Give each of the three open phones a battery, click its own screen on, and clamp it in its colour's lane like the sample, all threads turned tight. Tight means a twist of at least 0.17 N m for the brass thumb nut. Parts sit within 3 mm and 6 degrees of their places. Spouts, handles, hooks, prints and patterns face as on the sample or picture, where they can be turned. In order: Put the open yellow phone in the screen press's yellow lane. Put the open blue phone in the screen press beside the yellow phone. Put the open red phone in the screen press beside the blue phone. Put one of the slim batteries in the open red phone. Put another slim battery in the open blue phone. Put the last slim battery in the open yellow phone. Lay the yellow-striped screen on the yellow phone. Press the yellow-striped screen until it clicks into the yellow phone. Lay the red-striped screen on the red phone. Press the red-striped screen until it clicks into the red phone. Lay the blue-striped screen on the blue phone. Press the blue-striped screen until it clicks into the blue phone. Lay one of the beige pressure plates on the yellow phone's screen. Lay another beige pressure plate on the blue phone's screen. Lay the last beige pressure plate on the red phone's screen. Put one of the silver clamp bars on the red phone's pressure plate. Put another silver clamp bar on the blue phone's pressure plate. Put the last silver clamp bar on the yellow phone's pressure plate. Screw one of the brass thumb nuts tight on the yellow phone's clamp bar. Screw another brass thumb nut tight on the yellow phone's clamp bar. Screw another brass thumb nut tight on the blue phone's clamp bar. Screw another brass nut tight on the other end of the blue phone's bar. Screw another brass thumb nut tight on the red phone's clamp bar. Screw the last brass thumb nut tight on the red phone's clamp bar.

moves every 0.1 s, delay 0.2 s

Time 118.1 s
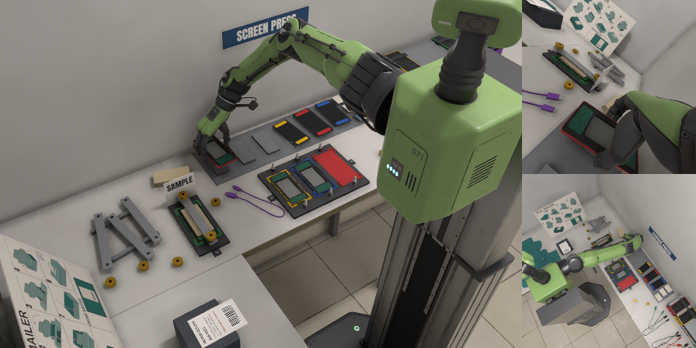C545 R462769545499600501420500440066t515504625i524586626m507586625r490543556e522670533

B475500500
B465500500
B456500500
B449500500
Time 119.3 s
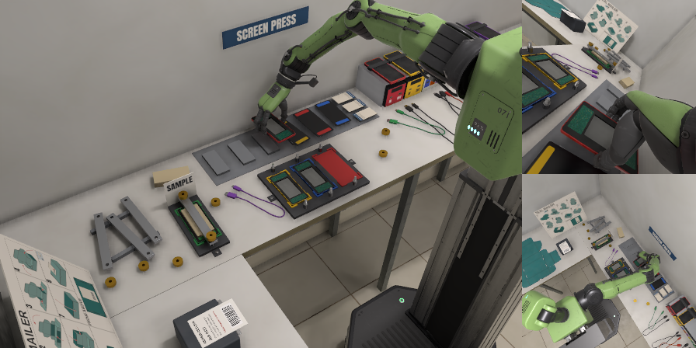C545 R511769575499600501420500440066t515504625i524586626m507586625r490543556e571670563

B448500500
B455500500
B463500500
B472500500
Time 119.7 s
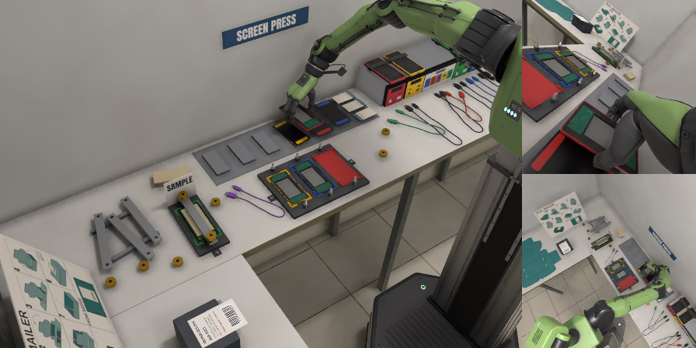C545 R533769588499600501420500440066t515504625i524586626m507586625r490543556e593670577

B482500500
B492500500
hold
hold
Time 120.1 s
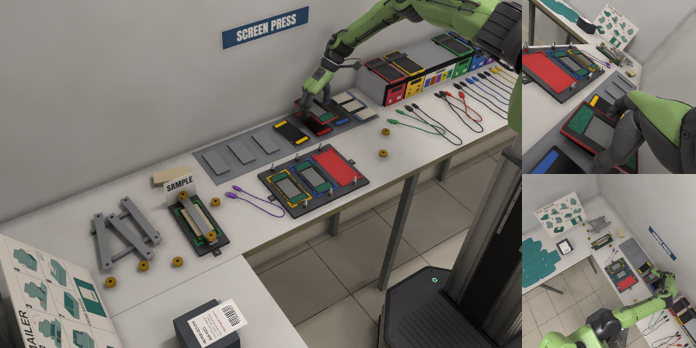C545 R544769595499600501420499440066t515504625i524586626m507586625r490543556e604670583

hold
hold
hold
hold
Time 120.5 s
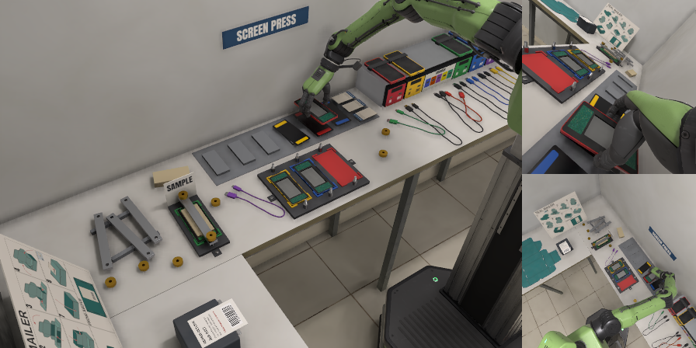C545 R544769595499600501420500440066t515504625i524586626m507586625r490543556e604670584

hold
R495501490
R490501479501499499500m499493500r500501500
R485501467
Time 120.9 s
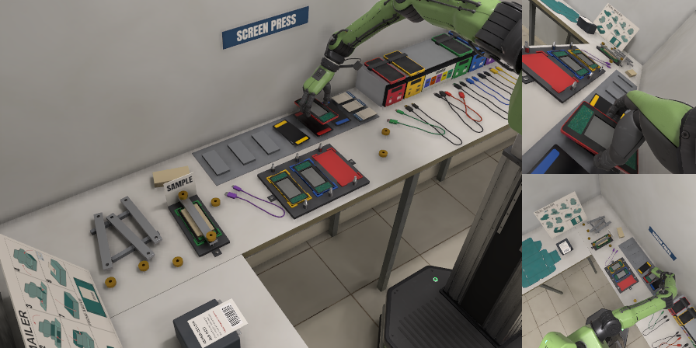C545 R544769595499600501420500440066t515504625i524586626m507586625r490543556e604670584

R482500457502499499500
R481499452502499499500
R484497451502500500500
R488496451502501501500
